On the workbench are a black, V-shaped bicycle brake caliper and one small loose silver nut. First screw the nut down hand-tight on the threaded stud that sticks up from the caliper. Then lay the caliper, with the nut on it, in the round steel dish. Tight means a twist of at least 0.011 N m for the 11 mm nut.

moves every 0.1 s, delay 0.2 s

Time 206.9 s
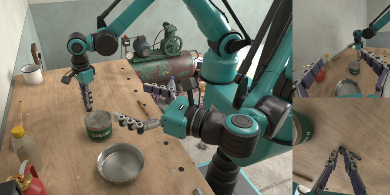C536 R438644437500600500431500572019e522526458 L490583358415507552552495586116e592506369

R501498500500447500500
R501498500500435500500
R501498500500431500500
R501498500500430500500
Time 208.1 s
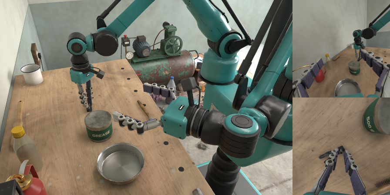C536 R438644436500600500463500407019e522526458 L490583358415507552552495586116e592506369

R501498500500429500500
R501498501500429500500
R501499501500430500500
R501499501500430500500
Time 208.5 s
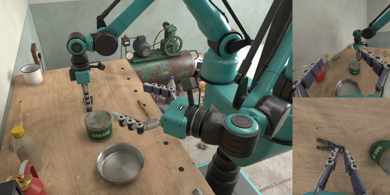C536 R438644436500600500541500409019e522526458 L490583358415507552552495586116e592506369

R501499500500430500500
R501498500500430500500
R501498500500430501500
R501498500500430501500
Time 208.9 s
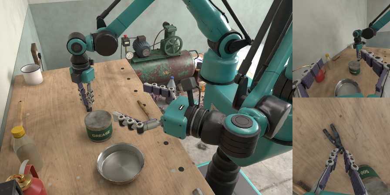C536 R438644436500600500594500467019e522526458 L490583358415507552552495586116e592506369

R501499500500430500500
R501499501500430500500
R501499501500430500500
R501498501500430500500
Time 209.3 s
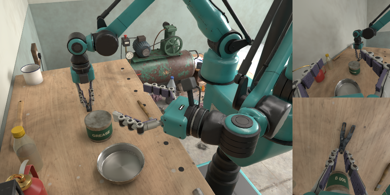C536 R438644436500600500589500545019e522525458 L490583358415507552552495586116e592506369

R501498500500441500500
R501498500500463500500
hold
hold
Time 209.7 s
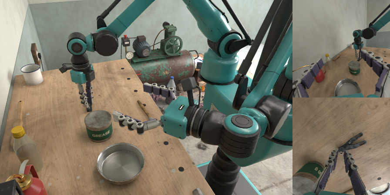C536 R438644436500600500536500593019e522525458 L490583358415507552552495586116e592506369

hold
hold
R501498501500500500489
hold
hold
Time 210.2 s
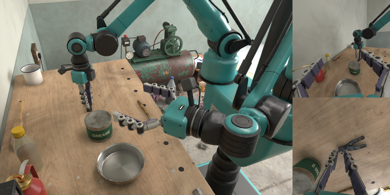C536 R438644436500600500528500596019e522526458 L490583358415507552552495586116e592506369

hold
R501499500500504500500
R501499500500522500497
R501500500500544500500
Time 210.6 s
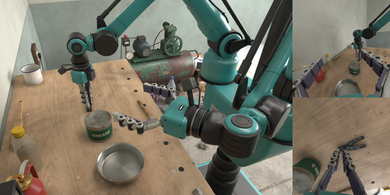C536 R438644436500600500527500596010e522525458 L490583358415507552552495586116e592506369

R501500500500560500500
R501500500500567500500
R500500500500569500500
R500500500500570500500
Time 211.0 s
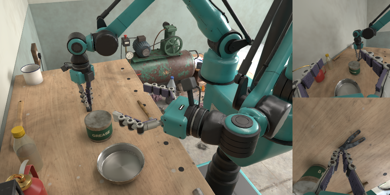C536 R438644436500600500562500579010e522526458 L490583358415507552552495586116e592506369

R500500500500571500500
R501500500500571500500
R501500500500571500500
R501500500500570500500
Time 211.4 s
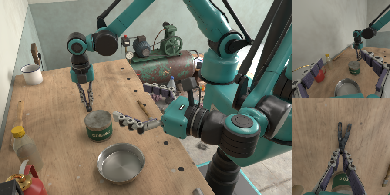C536 R438644436500600500599500511010e522526458 L490583358415507552552495586116e592506369

R500500500500570500500
R500500500500570500500
R500500500500570500500
R500500500499570500500
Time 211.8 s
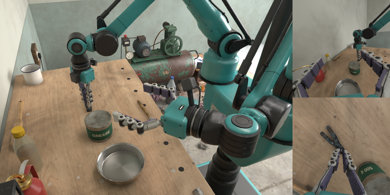C536 R438644436500600500577500436010e522526458 L490583358415507552552495586116e592506369

R500500500499571500500
R501500500500571500500
R501500500500571500500
R501500500500570500500
